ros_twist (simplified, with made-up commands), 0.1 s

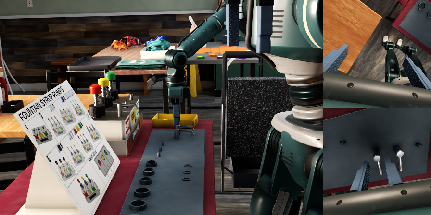R 209 -462 67, 1 0 -100, -33 -94 0, 30. L 321 340 410, 0 0 -100, 0 -100 0, 110. Base. Camera 679 1116 499, -25 -94 -23, -96 26 -3

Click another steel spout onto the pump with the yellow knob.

right_twist: {linear: {x: -0.001, y: 0.003, z: -0.077}, angular: {x: -0.05, y: -0.07, z: -0.04}}
right_gripper: {position: 0.030}
left_twist: {linear: {x: 0.000, y: 0.000, z: 0.000}, angular: {x: 0.00, y: 0.00, z: 0.00}}
left_gripper: {position: 0.110}
cmd_vel: {linear: {x: 0.000, y: 0.000}, angular: {z: 0.00}}
